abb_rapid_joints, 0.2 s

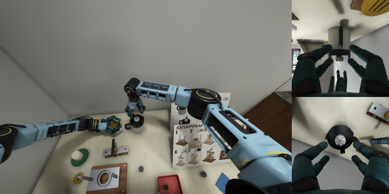R joints 78 6 -89 68 -101 84 127, 508 20 208, 1 0 -100, -43 90 0, 54, tips 19 -35 131, 19 35 131, -19 35 131, -19 -35 131. L joints 74 46 -126 74 10 41 -42, 488 151 108, 16 -85 -50, 98 18 1, 36, tips 18 27 131, 19 -25 131, -19 -26 131, -19 26 131. Torso joints 813. Base. Head -6 46. Camera 135 -6 735, 69 -7 -72, -10 -99 0
T_ROB_R: MoveAbsJ [77.7,6.1,-89.5,68.2,-101.3,84.3,126.7], vmax, fine, tool0;
T_ROB_R: g_MoveTo 54.0;
T_ROB_R: Set_thumb [18.5,-35.1,130.9];
T_ROB_R: Set_index [18.6,35.1,130.8];
T_ROB_R: Set_middle [-18.6,34.9,130.8];
T_ROB_R: Set_ring [-18.6,-34.7,130.8];
T_ROB_L: MoveAbsJ [73.9,46.1,-125.9,74.1,10.1,40.7,-41.7], vmax, fine, tool0;
T_ROB_L: g_MoveTo 35.6;
T_ROB_L: Set_thumb [18.3,26.5,130.9];
T_ROB_L: Set_index [18.6,-25.3,130.6];
T_ROB_L: Set_middle [-18.6,-25.6,131.3];
T_ROB_L: Set_ring [-18.6,26.0,130.8];
Set_torso [813.1];
Set_base [0.0,0.0,0.0];
Set_head [-5.8,45.7];

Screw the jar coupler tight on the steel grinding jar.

T_ROB_R: MoveAbsJ [79.0,6.2,-88.6,68.5,-100.4,85.9,126.7], vmax, fine, tool0;
T_ROB_R: g_MoveTo 54.8;
T_ROB_R: Set_thumb [18.7,-35.6,130.7];
T_ROB_R: Set_index [18.6,35.7,130.8];
T_ROB_R: Set_middle [-18.6,35.5,130.7];
T_ROB_R: Set_ring [-18.6,-35.4,130.5];
T_ROB_L: MoveAbsJ [74.6,48.1,-124.9,75.4,7.3,41.4,-39.5], vmax, fine, tool0;
T_ROB_L: g_MoveTo 36.5;
T_ROB_L: Set_index [18.6,-25.9,130.6];
T_ROB_L: Set_middle [-18.6,-25.5,131.4];
T_ROB_L: Set_ring [-18.6,25.8,130.9];
Set_base [-0.1,-0.1,0.0];
